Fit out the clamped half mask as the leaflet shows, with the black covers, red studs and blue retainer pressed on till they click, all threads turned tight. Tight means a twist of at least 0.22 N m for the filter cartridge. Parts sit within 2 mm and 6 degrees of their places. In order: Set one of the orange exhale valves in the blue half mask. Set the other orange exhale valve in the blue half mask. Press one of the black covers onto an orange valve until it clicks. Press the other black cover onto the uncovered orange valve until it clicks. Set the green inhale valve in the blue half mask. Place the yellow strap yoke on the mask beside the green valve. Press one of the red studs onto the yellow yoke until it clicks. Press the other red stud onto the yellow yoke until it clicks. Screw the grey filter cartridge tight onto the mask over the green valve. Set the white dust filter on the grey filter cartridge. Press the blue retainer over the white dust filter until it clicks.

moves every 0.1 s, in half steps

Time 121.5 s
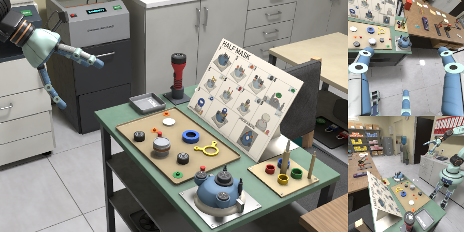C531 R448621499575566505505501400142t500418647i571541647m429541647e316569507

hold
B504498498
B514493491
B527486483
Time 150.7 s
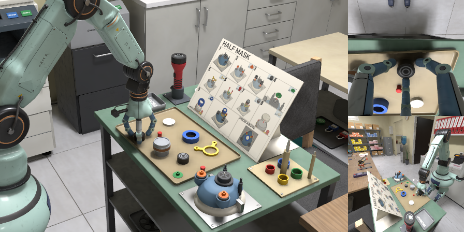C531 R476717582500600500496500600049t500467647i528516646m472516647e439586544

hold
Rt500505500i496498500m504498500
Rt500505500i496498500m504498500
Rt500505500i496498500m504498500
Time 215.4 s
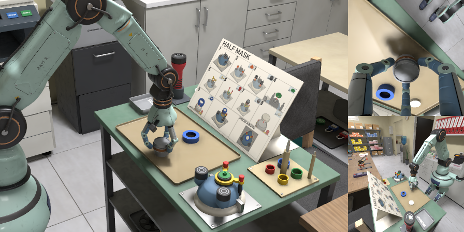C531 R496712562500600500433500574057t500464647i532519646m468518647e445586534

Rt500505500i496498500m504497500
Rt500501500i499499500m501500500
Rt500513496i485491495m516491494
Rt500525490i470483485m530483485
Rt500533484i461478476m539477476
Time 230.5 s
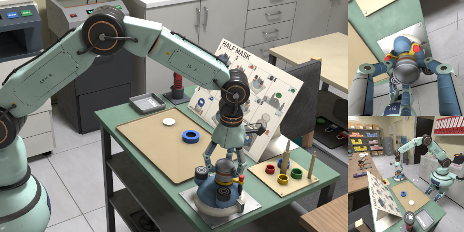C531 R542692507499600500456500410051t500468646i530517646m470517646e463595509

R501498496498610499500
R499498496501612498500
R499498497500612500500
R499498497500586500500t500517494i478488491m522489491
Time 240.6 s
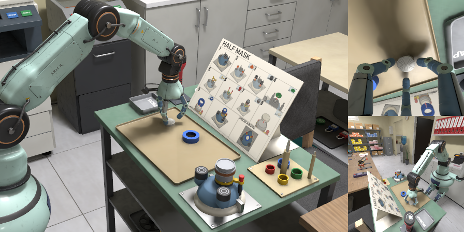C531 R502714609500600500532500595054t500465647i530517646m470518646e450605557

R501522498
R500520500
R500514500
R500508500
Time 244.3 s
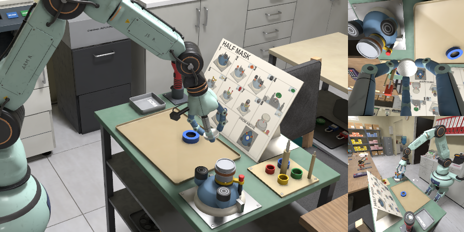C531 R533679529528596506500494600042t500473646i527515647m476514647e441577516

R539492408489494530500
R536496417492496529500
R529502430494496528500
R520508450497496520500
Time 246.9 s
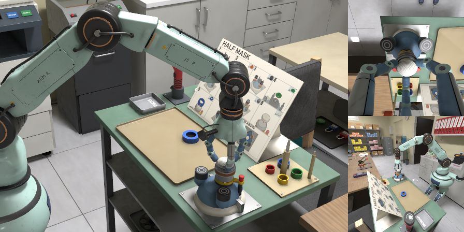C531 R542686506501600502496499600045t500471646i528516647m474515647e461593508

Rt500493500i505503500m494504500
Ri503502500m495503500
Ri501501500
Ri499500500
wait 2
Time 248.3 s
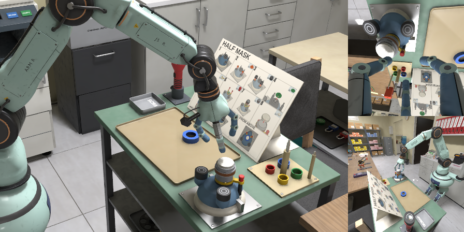C531 R537679524530595505495496600069t500458646i537521647m463521647e443578515

R473514594511500476500
R474520597512498485500
R473526599511498493500
R474528597508498501500
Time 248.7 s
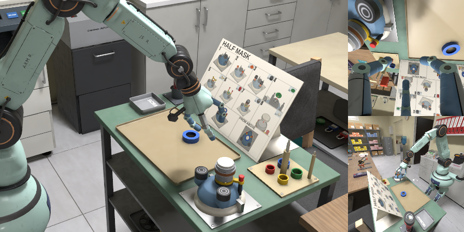C531 R532682542541590512494490599069t500458646i537521647m463521647e437576520

R475530595507498505500
R476534596506498508500
R477540594503498516500
R479544588498498525500
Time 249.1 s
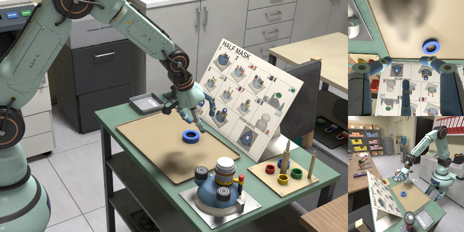C531 R526691565535592515494486599069t500458646i537521647m463521647e441580528

R482548581492498529500
R486550569489498532500
R491552556487500531500
R493552542485500529500
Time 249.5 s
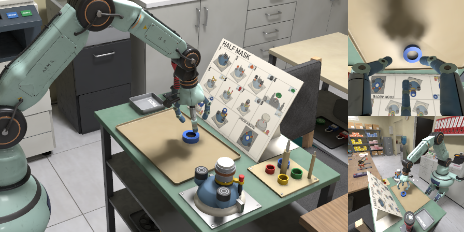C531 R522701580513599507496493600069t500458646i537521647m463521647e451593539

R495548526487500523500
R498538512492500516500
R499520504
R500506500
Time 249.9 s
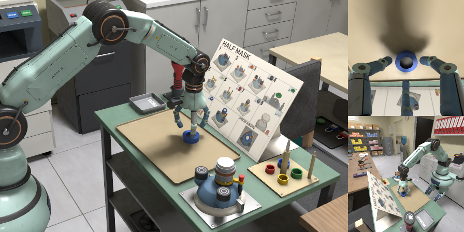C531 R521709584500600500497500600069t500458646i537521647m463521647e457603544

hold
hold
R500514500
R499526502
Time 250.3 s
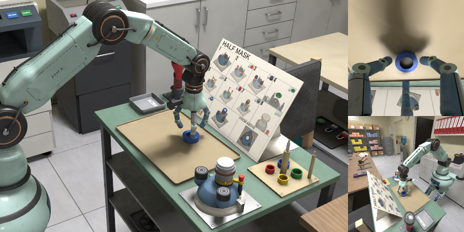C531 R521710584500600501497500600069t500458646i537521647m463521647e458604544

R499530502
R500524500
R500520500
R500514500
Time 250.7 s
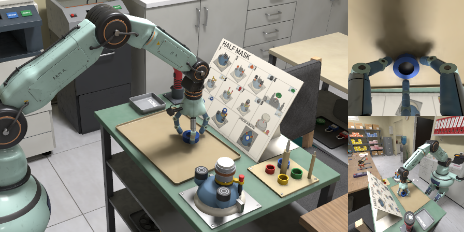C531 R521716584500600500496500600069t500458646i537521647m463521647e459606545

R500508500
hold
hold
Rt500505500i496497500m505498500
hold
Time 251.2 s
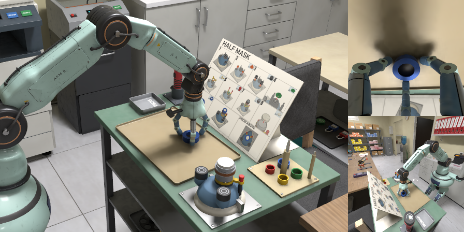C531 R521717584500600501496500600067t500459646i536521647m464521647e459607545

Ri495497500m505497500
Rt500505500i495498500m505497500
Ri495498500m505497500
Rt500500501i499500500m501499500
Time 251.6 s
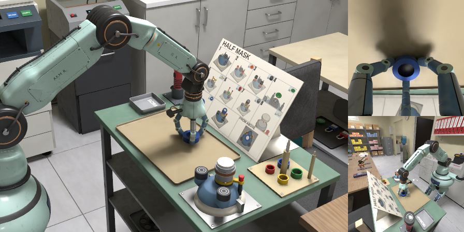C531 R521717584500600501496499600056t500464647i531518647m469518647e459607545

Rt500511496i484491494m516491494
Rt500524491i470482485m530483485
Rt500533485i461477476m539478475
Rt500531486m538478476
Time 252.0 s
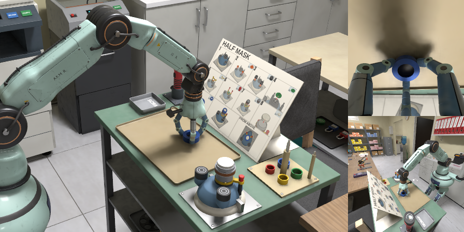C531 R521717584500600501496499600052t500466646i529517646m471517646e459607545

hold
Rm537477477
Ri462479477
hold
hold
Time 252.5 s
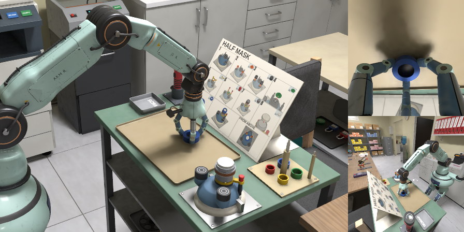C531 R521717584500600501496499600052t500466646i529517646m471518646e459607545

R500486500
R499468497501500496500
R500452489507500487500
R501442479512500479500
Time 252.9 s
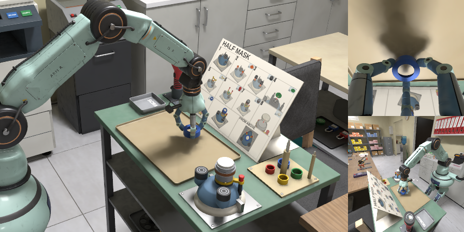C531 R522709583507600504496496600052t500466646i529517646m471517646e456601543

R506440464515500471500
R509442450515500469500
R515442435513500469500
R516444425511500470500
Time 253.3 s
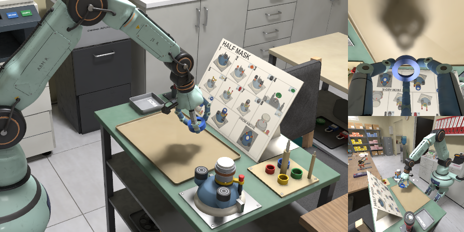C531 R525697571529594515494486599052t500466646i529517646m471517646e446586533

R519450418505500474500
R521454412500502483500
R524458409495502490500
R527462408493502495500
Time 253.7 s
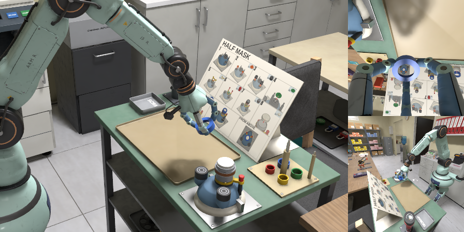C531 R530687552541590514493487599052t500466646i529517646m471517646e439578523

R525468405492502499500
R525470405490502503500
R528474404487502512500
R530476405486502522500
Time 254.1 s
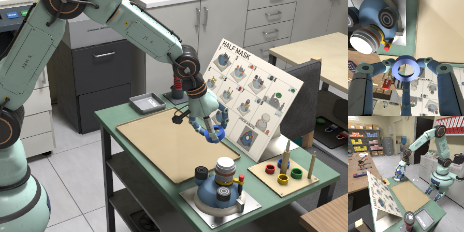C531 R535680531535593507495494600052t500466646i529517646m471517646e439577517

R528482410487502529500
R527486414490502533500
R523492423492502533500
R522498433495500532500
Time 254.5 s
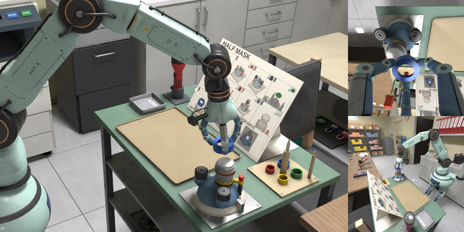C531 R539678515515599502496499600052t500466646i529517646m471517646e450583512

R516506448496500528500
R511512468498500518500
R505510485497500509500i463478477m536476477
hold
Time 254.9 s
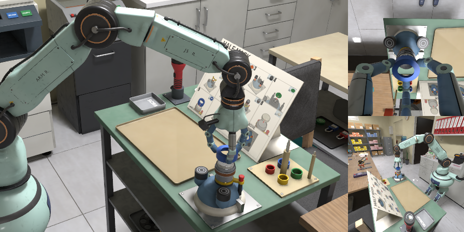C531 R542679507500600499496501600052t500466646i529517646m471517646e459591509

R500500500500500500500
hold
R500500500
hold
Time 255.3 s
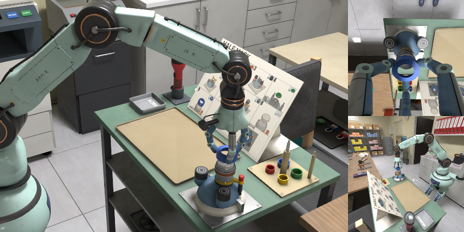C531 R542679507500600500496500600052t500466646i529517646m471517646e459591509

R500506500501500498500
R498512499
R498516499
R500516500
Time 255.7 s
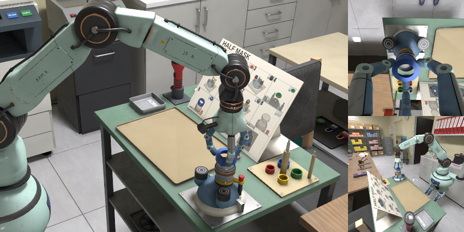C531 R541682507501600500496500600052t500466646i529517646m471517646e459591509

R500518500
R500518500
R500516500
R500514500
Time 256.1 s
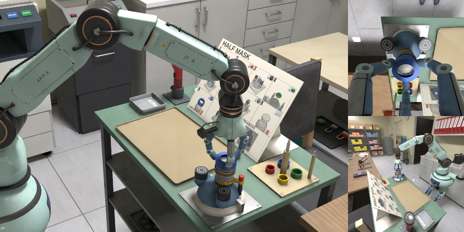C531 R542685507501600500496500600052t500466646i529517646m471517646e460592509

R500512500
R500510500
R500506500
hold
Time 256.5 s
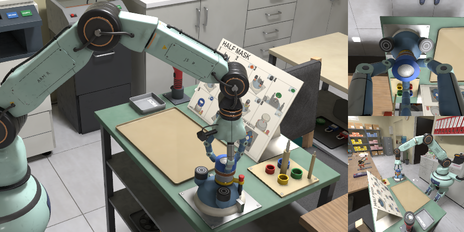C531 R542687507501600500496500600052t500466646i529517646m471517646e461593509

hold
R500506500
R500510500
R500514500
R500520500
R500524500i464478479m537477478
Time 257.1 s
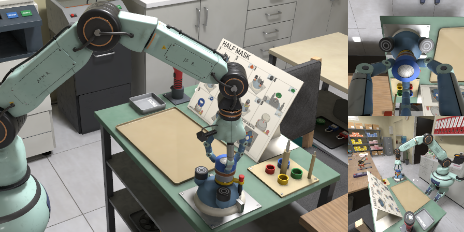C531 R541687507501600500496500600052t500466646i529517645m471517646e461593509

R500526500i463479478m538478477
R500526500
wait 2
R502508501
R502492501
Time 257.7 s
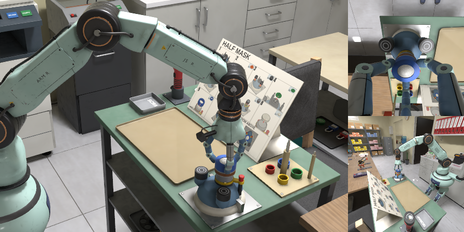C531 R541688507501600500496500600052t500466645i529517645m471517646e461593509

R500492500
R500492500
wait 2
Rt500516495i479488492m521488492
Rt500499500i499500500m501500500
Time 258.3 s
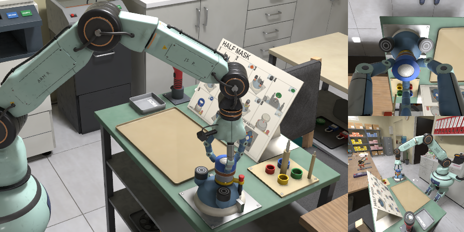C531 R541687507501600500496500600053t500465646i529517646m470517646e460593509

Rt500498500i501501500m498501500
Rt500496500i503502500m497502500
Rt500495500i505503500m494503500
Rt500494500i506503500
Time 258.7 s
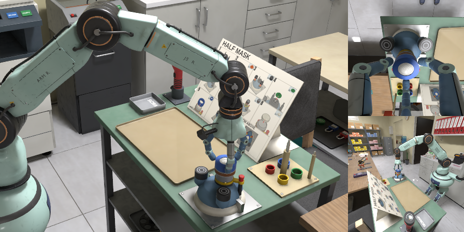C531 R542686507501600500496500600063t500460646i534520646m466520646e460593509

Rt500497501i504502500
hold
hold
hold
R500486500t500494500i505503500m495503500
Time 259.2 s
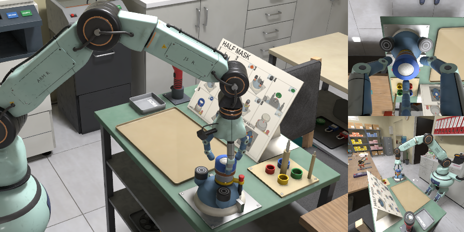C531 R541686507501600500496500600069t500458647i537521646m463521647e460593509

R498468499t500489500i509505500m491505500
R494450500499500496500
R489438500500500489500
R483434500501500479500
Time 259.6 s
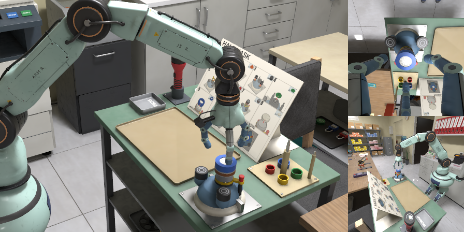C531 R540675507507600500496500600088t500447647i545526646m455526647e455587509

R479436499502500471500
R475440499501500467500
R473444499499500466500
R467446499501500468500
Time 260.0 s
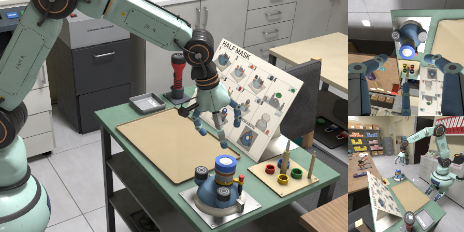C531 R535662506531595501496501600089t500447647i545526646m455526646e437574510

R462450499501500473500
R467460499500500481500
R477472500499500491500
R489486500
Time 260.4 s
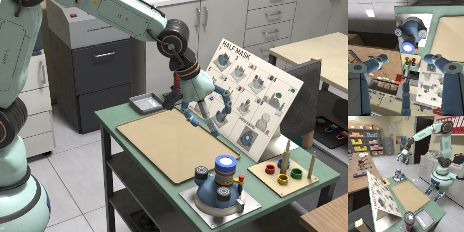C531 R529655506542591501496501600089t500447647i545526646m455526646e422568511

hold
R500500500
hold
hold
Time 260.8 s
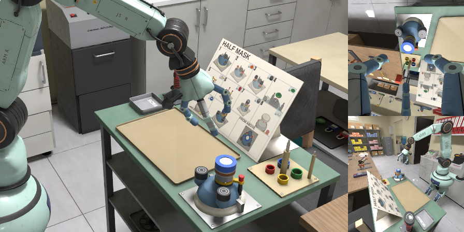C531 R529654506542591501496501600089t500447647i545526646m455526646e421568511

hold
hold
hold
hold
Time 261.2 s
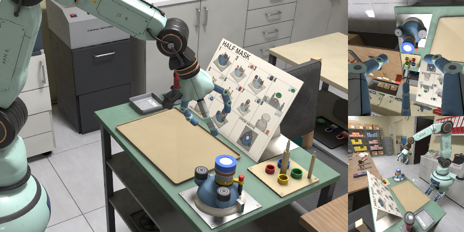C531 R529654506542591501496501600089t500447647i545526646m455526646e421568511

done
